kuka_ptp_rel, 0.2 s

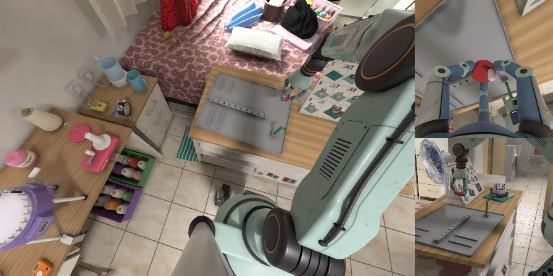R joints 4 37 82 1 53 149, 564 -42 137, 0 1 -100, -90 -43 -1, 41, tips 0 -28 146, 24 14 146, -26 15 146. Torso joints 280. Base. Camera 26 225 704, 35 10 -93, 26 -96 0

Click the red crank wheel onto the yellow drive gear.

PTP_REL {A1 3.96, A2 -1.20, A3 2.40, A4 0.77, A5 -1.10, A6 -3.57}
GRIP(26.4)
